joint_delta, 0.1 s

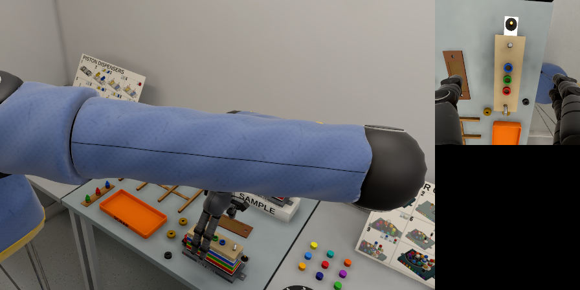R joints 96 66 -121 127 -67 -13 -32, 524 -396 133, 0 1 -100, -100 1 0, 152, tips 0 -92 177, 15 90 178, -15 89 178. Torso joints 902. Base. Camera -131 -750 948, 72 41 -56, 54 -84 7

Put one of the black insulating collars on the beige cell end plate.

R500500500501500500501500t500504500i500496500m500496500 B500500500
